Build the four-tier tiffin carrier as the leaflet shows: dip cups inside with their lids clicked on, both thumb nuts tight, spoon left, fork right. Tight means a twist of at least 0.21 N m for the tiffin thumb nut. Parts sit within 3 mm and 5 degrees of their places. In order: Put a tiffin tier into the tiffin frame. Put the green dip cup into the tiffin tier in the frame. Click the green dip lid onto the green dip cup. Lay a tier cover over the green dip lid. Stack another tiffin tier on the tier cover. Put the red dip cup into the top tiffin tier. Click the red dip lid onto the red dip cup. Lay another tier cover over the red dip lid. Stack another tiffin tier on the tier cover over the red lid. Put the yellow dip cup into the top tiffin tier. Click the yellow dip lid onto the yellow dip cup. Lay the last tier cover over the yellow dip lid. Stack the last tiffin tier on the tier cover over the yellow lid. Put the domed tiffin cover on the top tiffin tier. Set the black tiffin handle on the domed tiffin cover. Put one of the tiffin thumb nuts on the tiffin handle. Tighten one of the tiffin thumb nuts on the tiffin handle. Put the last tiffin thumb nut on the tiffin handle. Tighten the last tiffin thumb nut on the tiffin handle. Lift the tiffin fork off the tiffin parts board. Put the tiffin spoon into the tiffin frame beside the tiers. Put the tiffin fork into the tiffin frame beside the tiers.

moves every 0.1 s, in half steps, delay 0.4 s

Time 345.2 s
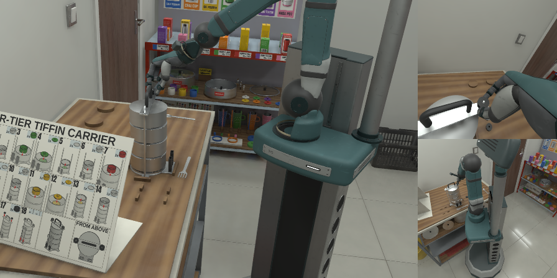C527 R460618568462587469436500577011t513529624i516565626m507544566e569524543

Rt502498500i499501500m500500503
Rm500500505
R500500500503496497500t502499500i498501500m500500505
R494498499517482479500m500500504
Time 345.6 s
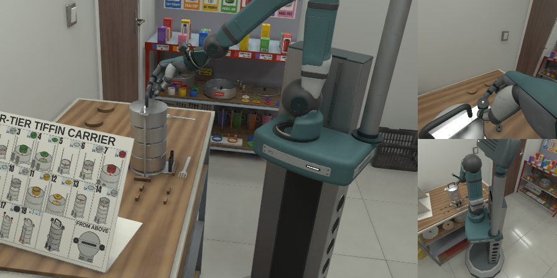C527 R460618568446577466447500585016t512525624i517569626m507544568e571524543

R490496498531462462500t501500500
R488496497541446453500
R489494496546434457500
R490496492551426464500
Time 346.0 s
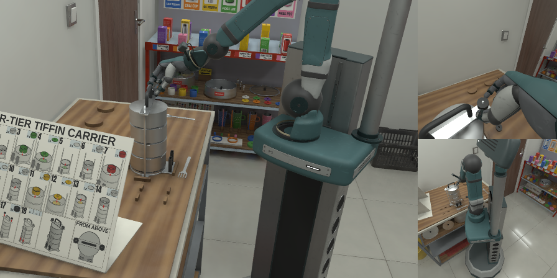C527 R460618568449579466445500584018t514523624i516570626m507544572e570524543

R492496490553420472500
R496498489553420481500
R499500487554420489500t501505500i500494500
R501502486554426497500
